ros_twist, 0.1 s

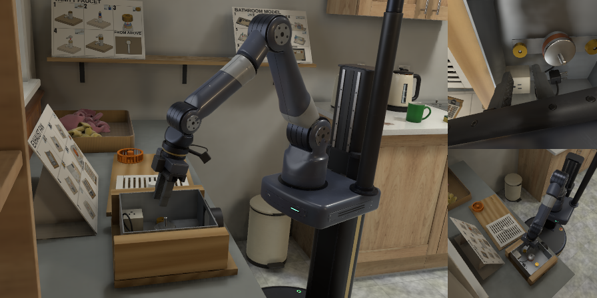R 581 -14 112, 23 -10 -97, 12 99 -7, 32. Base. Camera 1081 910 593, -57 -76 -31, -81 59 6

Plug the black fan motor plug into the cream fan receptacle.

twist: {linear: {x: 0.078, y: 0.102, z: 0.097}, angular: {x: -0.04, y: -0.69, z: -0.01}}
gripper: {position: 0.050}
cmd_vel: {linear: {x: 0.000, y: 0.000}, angular: {z: 0.00}}
